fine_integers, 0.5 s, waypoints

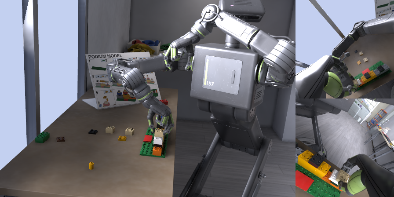R 406 -96 828, -1 0 -100, -50 87 1, 26, tips 15 26 124, 23 68 125, 6 68 125, -10 42 56, -22 42 51. L 323 -82 1065, 0 0 -100, -50 87 0, 43, tips 15 -18 124, 24 -75 125, 6 -75 125, -10 -41 66, -21 -39 60. Base. Camera 1439 547 1293, -79 -54 -27, -58 81 6
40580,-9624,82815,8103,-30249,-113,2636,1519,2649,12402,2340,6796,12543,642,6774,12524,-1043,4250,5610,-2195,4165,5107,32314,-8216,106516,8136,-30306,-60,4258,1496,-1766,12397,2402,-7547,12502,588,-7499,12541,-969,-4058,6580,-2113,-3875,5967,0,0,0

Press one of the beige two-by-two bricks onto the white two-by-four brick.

40580,-9624,82215,8050,-30341,13,1188,1604,4938,11602,2243,5577,12222,541,5561,12021,-970,4202,5658,-2129,4087,5167,32284,-8282,106503,8138,-30310,-56,4279,1508,-1776,12400,2396,-7570,12503,586,-7494,12545,-971,-4062,6579,-2153,-3968,5833,3,-6,2
